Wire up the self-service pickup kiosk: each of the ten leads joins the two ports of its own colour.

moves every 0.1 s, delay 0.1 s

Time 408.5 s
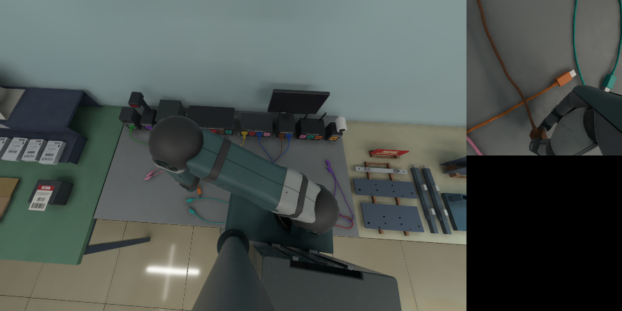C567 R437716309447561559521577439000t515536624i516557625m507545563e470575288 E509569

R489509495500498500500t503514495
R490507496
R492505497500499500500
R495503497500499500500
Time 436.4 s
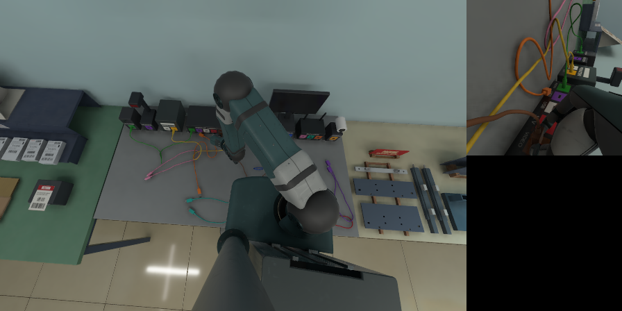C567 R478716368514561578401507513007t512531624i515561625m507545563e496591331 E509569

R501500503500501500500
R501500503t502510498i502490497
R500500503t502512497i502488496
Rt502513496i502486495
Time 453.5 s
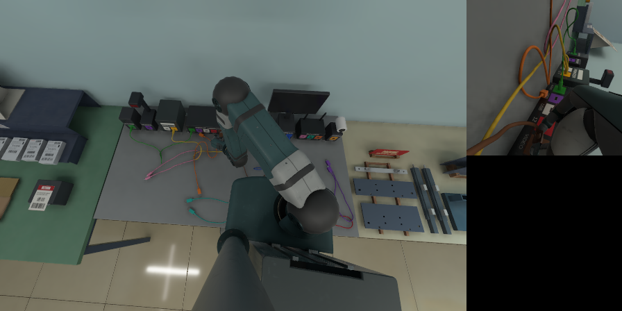C567 R479716365511557581401500513006t511532624i516561626m507545563e494595331 E509569

R500500501
R498500501
R499500501
R500500502
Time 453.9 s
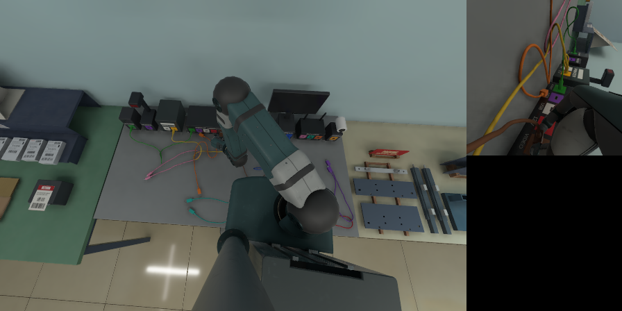C567 R479716365511557581401500513006t511532624i516561625m507545563e495595332 E509569

R501500503t504515496i502485495
hold
R501499502t504517495i503483494
Rt503521493i503480492
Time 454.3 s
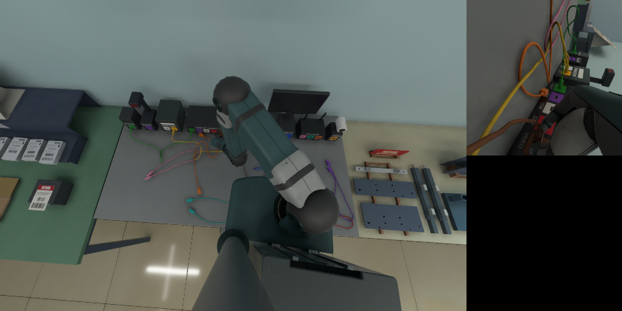C567 R479716366511557581401500514006t513532624i516561625m507545563e495595332 E509569

Rt503524491i503477490
Rt504526490i504474489
Rt505529488i506471487
Rt505532486i506468485
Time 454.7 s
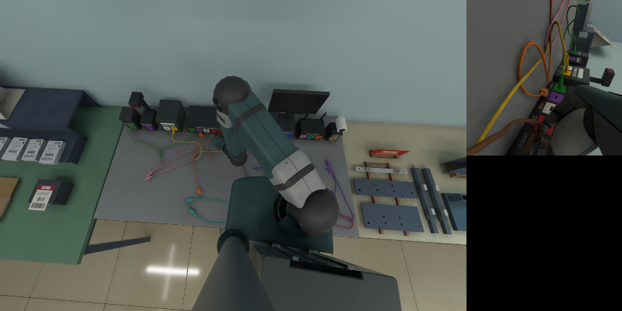C567 R479716366511557581401500514005t512533624i515561625m507545563e495595332 E509569

R501500502
R501501503t506532486
R501501503500501500500
R500500504
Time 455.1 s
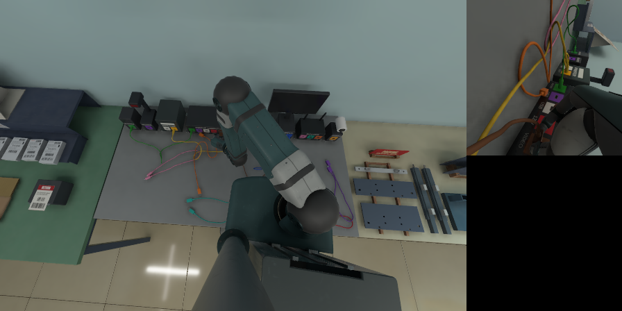C567 R479716366511557581401500514005t512533624i517561625m507545563e495595332 E509569

R500500506
R500501507
R501501508500501500500
R501501509
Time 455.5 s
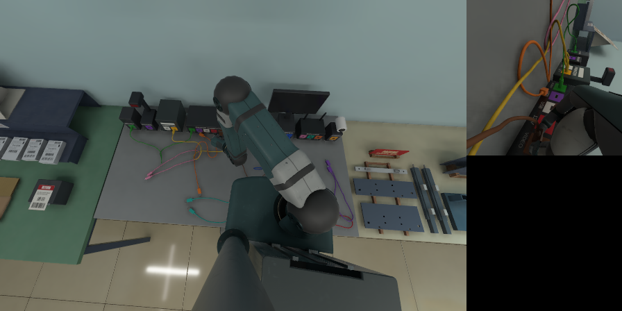C567 R479716367512557581401500514005t513533624i517561626m507545563e495595332 E509569

R501500507
hold
R501500505
hold
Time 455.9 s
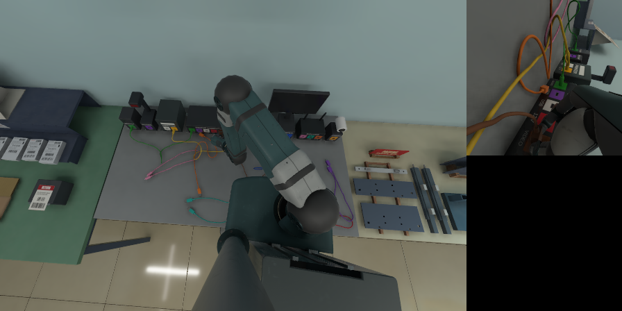C567 R479716368512557581401500515005t513533624i517561626m507545563e496595333 E509569

hold
hold
hold
hold
hold
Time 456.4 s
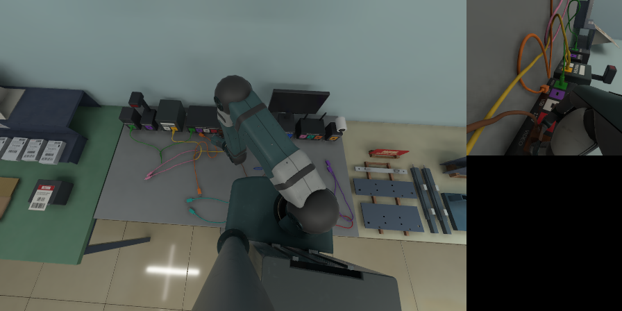C567 R479716369512557581401500515005t513533624i517561626m507545563e496595333 E509569

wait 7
R501500503
R501500501
R501500500t504524490i503475489
R501500500t502509498i501491498
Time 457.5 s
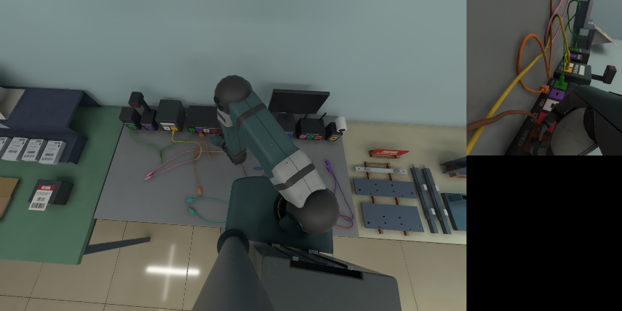C567 R479716368512557581401500515005t513533624i517561626m507545563e496595332 E509569

Rt501499500i499501500
Rt501496500i499503500
Rt500495500i499504500
Rt501493500i499506499m500499505
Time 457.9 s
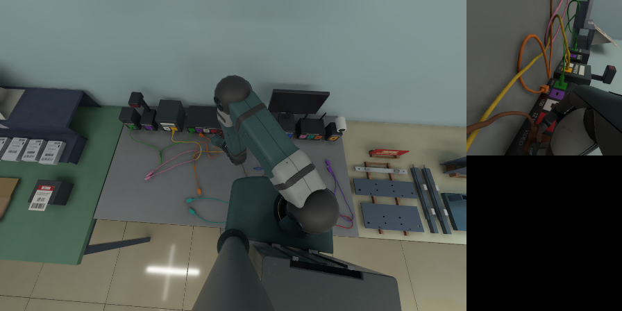C567 R479716368512557581401500515008t513532624i517563626m507545563e496595332 E509569

Rt501495500i498504499m500498507
Rt502498500m500498507
Ri499500500m500500506
hold
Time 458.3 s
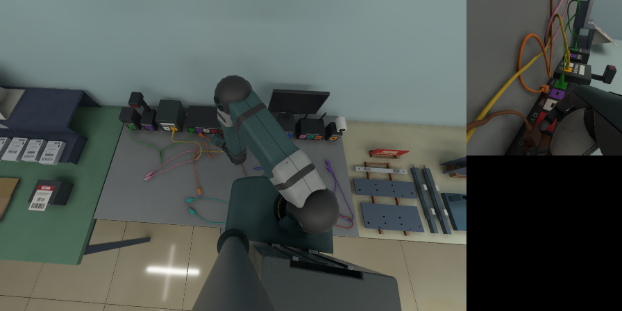C567 R479716368512557581401500515016t514525624i515569625m507543570e496595332 E509569

Rm500500502
R500498497m500500502
R500496494500499500500
R499494491
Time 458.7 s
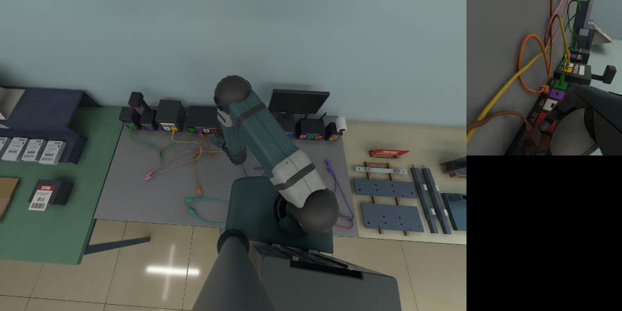C567 R479716368512557581401500515015t515525624i515569625m507543573e496595332 E509569

R499493490500498500500
R499490487500498500500
R499488484500497500500
R498487483500497500500
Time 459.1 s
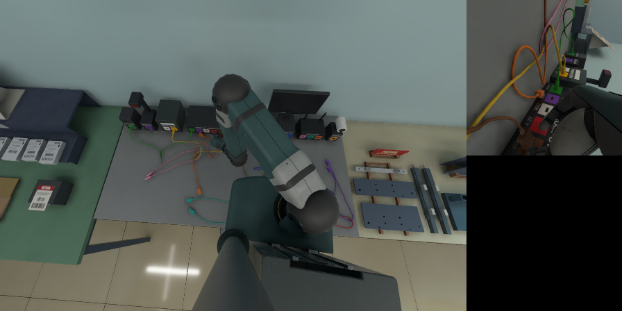C567 R479713364510557581401500512015t515525624i515569625m507543574e494592330 E509569

R498489484500497500500
R499490486500498500500
R500491489500498500500
R500495493
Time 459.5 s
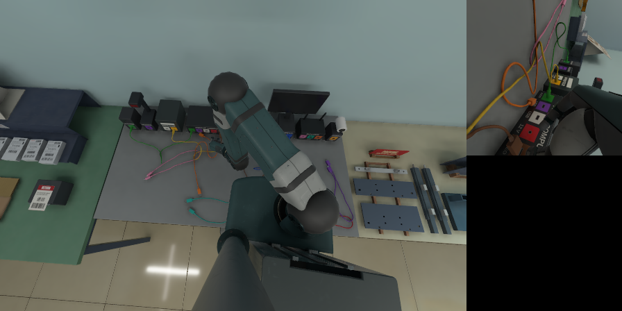C567 R478709358507557582400500509015t515525624i515569625m507543574e492588328 E509569

hold
hold
hold
R500504502498501500500
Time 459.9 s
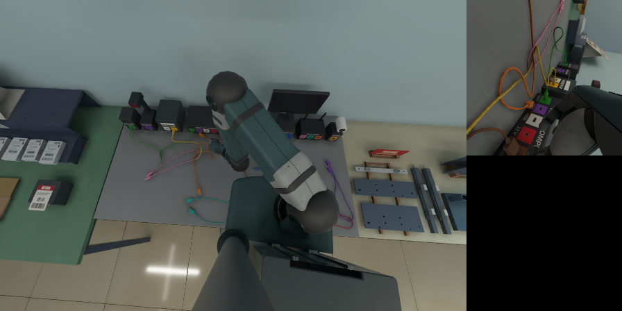C567 R478707355506557582400500507015t515525624i515569625m507543574e492587327 E509569

R500509504496502500500
R500514506494503500500
R501515507493504500500
R501516508493504501500
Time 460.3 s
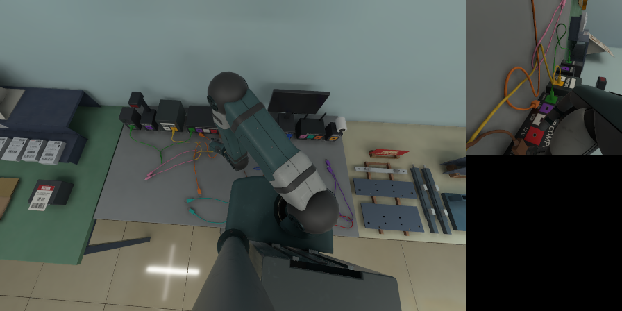C567 R478711357509562578401501511015t515525624i515569625m507543574e492588328 E509569

R501517510494504500500
R501515510497503500500
R501510509499502500500
R502508507499502500500
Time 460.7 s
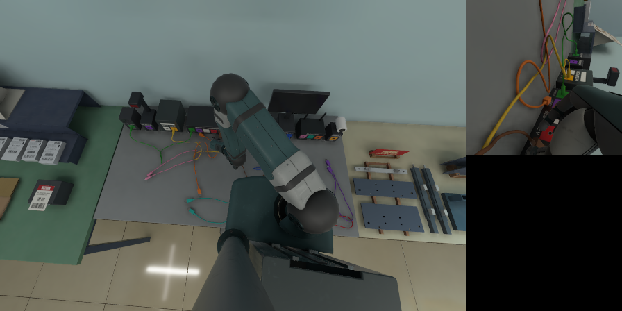C567 R478718361513567573401501516015t515525624i515569625m507543574e494591330 E509569

R501506507
hold
hold
hold
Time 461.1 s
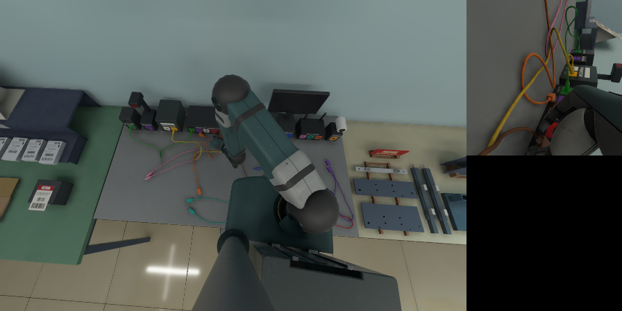C567 R479720363514567573401502517015t515525624i515569625m507543574e494593331 E509569

Rt500504500i500495500
hold
Ri500495500
Rt500503500i500495500
Rt500503500i500495500
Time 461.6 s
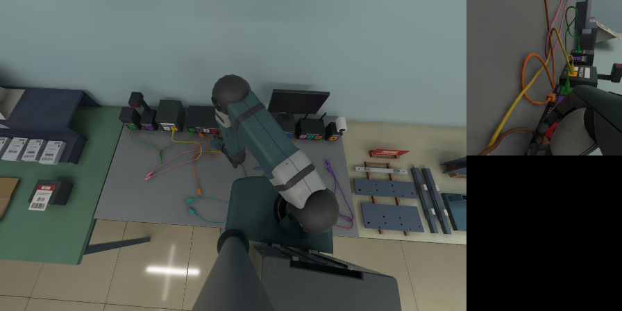C567 R479720363514567573401502517010t515529624i515564625m507543574e494593331 E509569

Rt500503500i500495500
Rt500503500i501494500
Rt500503500i501494500
Rt500501501i500499500
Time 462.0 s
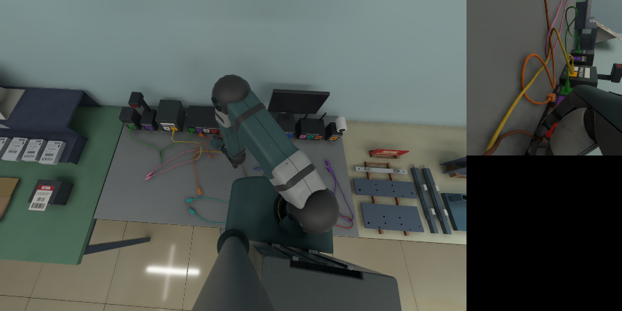C567 R479720363514567573401502517003t515532624i516558626m507543574e494593331 E509569

Rt500506498i501492497m500501499
Rt501514496i502485494m500500497
Rt502520493i504480492
R500496501t503519493i504480491m500500497
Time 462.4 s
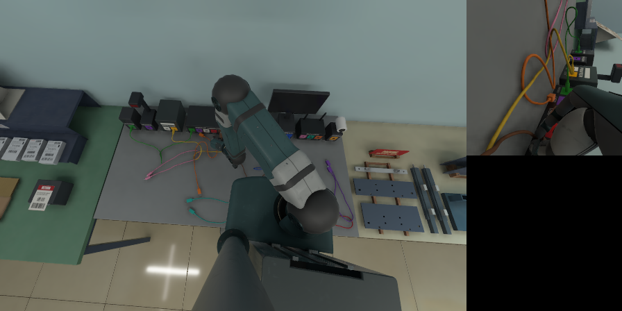C567 R479720363514568572401502517000t514536624i516554625m507543572e494593331 E509569

R500488501m500500497
R499486501i504479491m500500497
R500490502m500500497
Rm500500497
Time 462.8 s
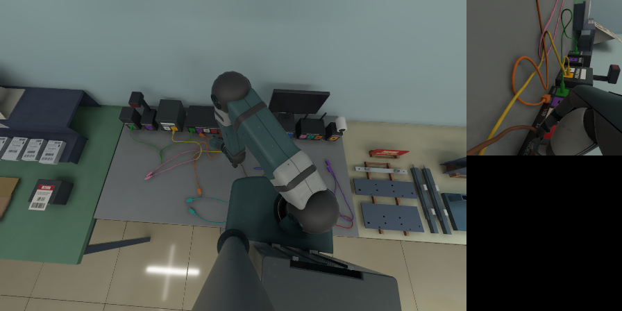C567 R478716362513568572401502517000t514537623i516555626m507543569e495590330 E509569

hold
Rt503518493i504478490m500500497
hold
hold
R502499504m500501498
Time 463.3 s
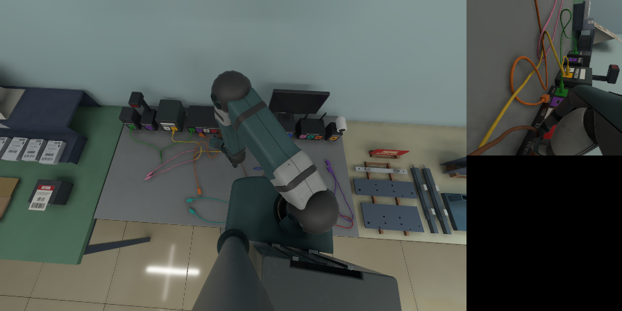C567 R478716362513568572401502516000t514538623i516555626m507544565e495589330 E509569

R502499505
R502499507
R502499509501501501500
R502499511501502501500
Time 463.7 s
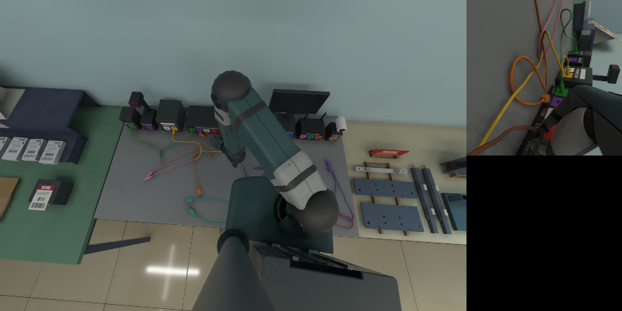C567 R478716363514568572401502517000t514538623i516555626m507545563e495589330 E509569

R503500513
R503500515501502500500
R503500517
R504500519
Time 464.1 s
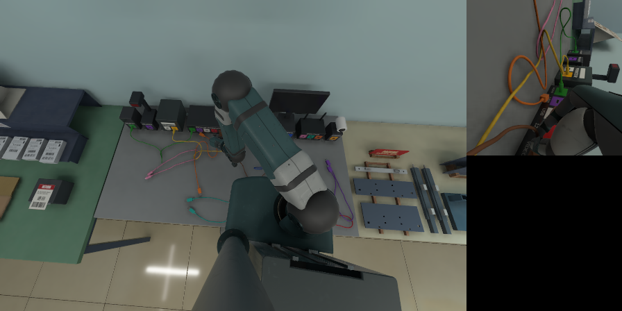C567 R478716364514568572402502517000t515537623i517554626m507545563e495589331 E509569

R503500520
R502501519
R505503515500502500500
R506500514
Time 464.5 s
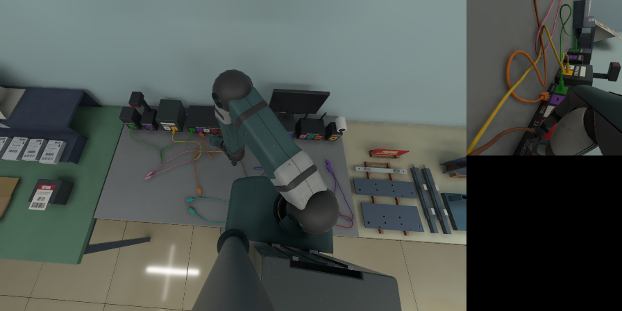C567 R478716365514568572402502517000t516536624i517553625m507545563e495589331 E509569

R506500514
R505500514
R504500514
hold
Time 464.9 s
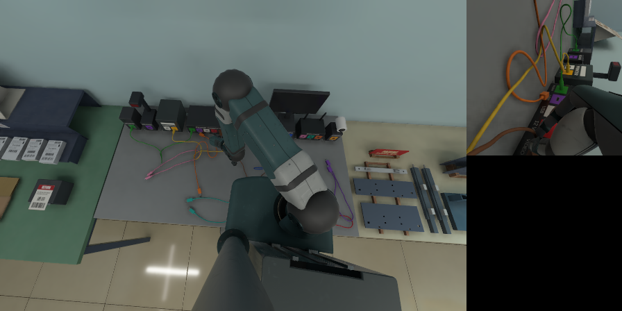C567 R478716365515568572402502518000t516536624i517553625m507545563e496588331 E509569

hold
R504500505501501501500
R504500498501500501500
R504501498501500500500t501513495i502487494m500500502
Rt500499499i500502498m500500504
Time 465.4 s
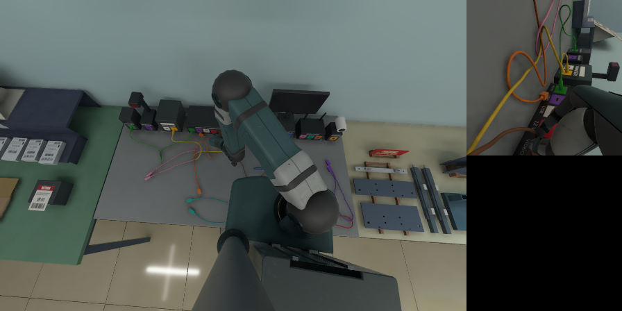C567 R477716364513568572401501517000t515536624i516554626m507545563e495589330 E509569

R503500499t500490501i499512500m499500507
R502499500500500500500t500488501i499514500m500499505
Rm500500503
Rt500496500i499505500m500500502
